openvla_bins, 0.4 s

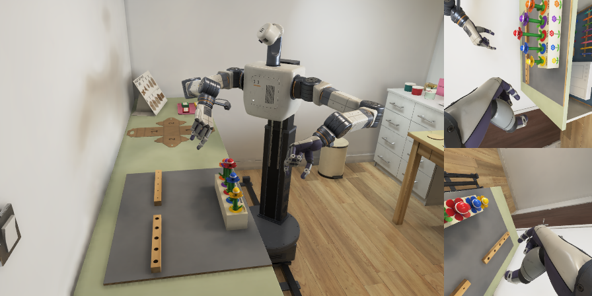R -99 -24 1249, -51 84 19, 36 41 -84, 48, tips 15 4 124, 15 89 126, 6 43 74, -10 40 66, -22 39 60. L 248 86 1107, -28 91 -32, 93 17 -34, 23, tips 15 -21 124, 15 -73 125, 7 -44 74, -10 -40 66, -21 -39 59. Base. Camera 806, 1 -91 -41

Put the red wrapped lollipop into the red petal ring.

done
